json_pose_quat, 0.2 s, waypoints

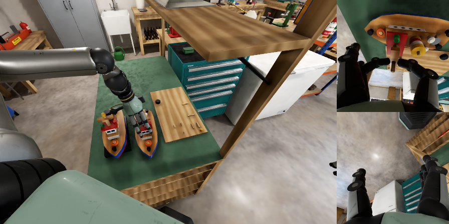R 379 -395 1179, 0 1 -100, 0 100 1, 126, tips 0 -75 145, 23 74 147, 0 74 147, -23 74 147. L 451 285 1023, 9 -27 -96, 81 58 -8, 14, tips 0 19 129, 23 -78 145, 0 -13 130, -23 -78 145. Base. Head 22 47. Camera 127 29 1512, 63 25 -74, 37 -93 0
{"right": {"position": [0.379, -0.395, 1.179], "rotation": [0.000, -0.001, 1.000, 0.003], "gripper": 0.126, "thumb": [0.000, -0.075, 0.145], "index": [0.023, 0.074, 0.147], "middle": [0.000, 0.074, 0.147], "ring": [-0.023, 0.074, 0.147]}, "left": {"position": [0.451, 0.285, 1.023], "rotation": [0.104, 0.448, 0.882, -0.100], "gripper": 0.014, "thumb": [0.000, 0.019, 0.129], "index": [0.023, -0.078, 0.145], "middle": [0.000, -0.013, 0.130], "ring": [-0.023, -0.078, 0.145]}, "base": [0.000, 0.000, 0.000], "head": [0.377, 0.827]}

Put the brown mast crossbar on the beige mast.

{"right": {"rotation": [0.001, -0.001, 1.000, 0.004]}, "left": {"gripper": 0.031, "thumb": [0.000, 0.028, 0.129], "index": [0.023, -0.091, 0.138], "middle": [0.000, -0.024, 0.130], "ring": [-0.023, -0.090, 0.139]}}
